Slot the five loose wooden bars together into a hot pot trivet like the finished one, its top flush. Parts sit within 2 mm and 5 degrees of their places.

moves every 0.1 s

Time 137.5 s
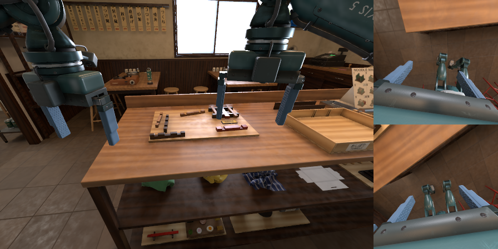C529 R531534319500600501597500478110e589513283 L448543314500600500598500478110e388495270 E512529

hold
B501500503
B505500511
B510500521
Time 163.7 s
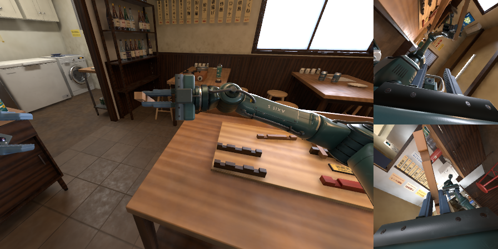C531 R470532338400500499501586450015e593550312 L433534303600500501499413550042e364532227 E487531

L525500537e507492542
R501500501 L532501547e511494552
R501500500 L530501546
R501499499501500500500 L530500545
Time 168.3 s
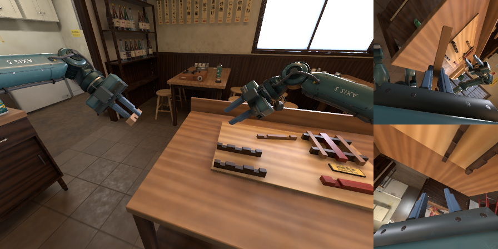C531 R537560365435572523518545413042e615537292 L461555352567574492572438531015e403513283 E487531

R542518517491509485500 L493511505503503516500e513495505
R543519517491509485500 L493511505503503517500e514494505
R543519517491509485500 L492512505503503517500e513496505
R542518516491509485500 L492511505503503516500e513497505
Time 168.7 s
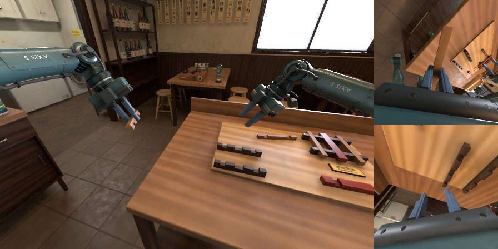C531 R556568373455587520514529405042e613535294 L457560354547588493586456525015e409512285 E487531

R542518516491509485500 L492510505503503516500
R543518516491509485500 L492510505503503516500
R543517516492509485500 L492510505503503517500e513498505
R543517516492509485500 L491510505503503517500e511500505
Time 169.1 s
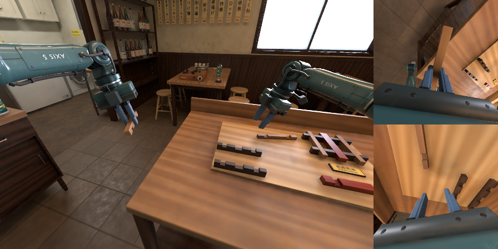C531 R574575379476596512506514401042e608533300 L454564356524597495595477519015e415510287 E487531

R543517517491509485500 L491510506503503516500e513498505
R543517516491509485500 L491510506503503516500e515497505
R537515514493508486500 L493508505502502514500e512500504
R527510510495506490500 L495505503501501510500e507502503
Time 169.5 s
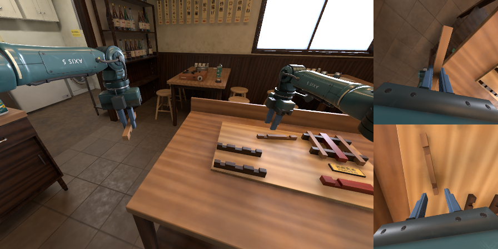C531 R590582385497600502495502400042e598533308 L450567358503600499599497515015e420510289 E487531

R515506506497503494500 L497503502501501506500e503503502
R506503503499501497500
hold
R500500500
hold
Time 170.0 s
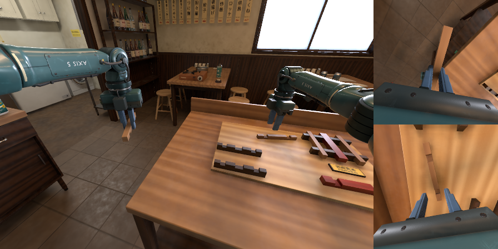C531 R593583386500600500493500400042e594533311 L450568359500600499599500514015e421511289 E487531

R499510500
R498528499501501500500
R499537499
R500531499500501501500 L500500500
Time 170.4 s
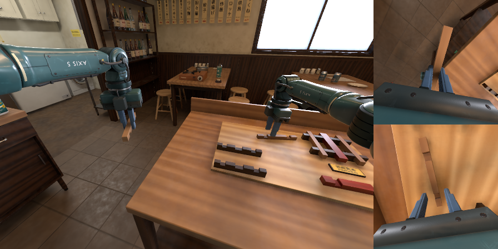C531 R592592386500600501492501400042e596537310 L450568359500600499599500514015e421511289 E487531

R499519500500501501460
R499509500500500500460
R500504500500500500460
R500501500500500500467
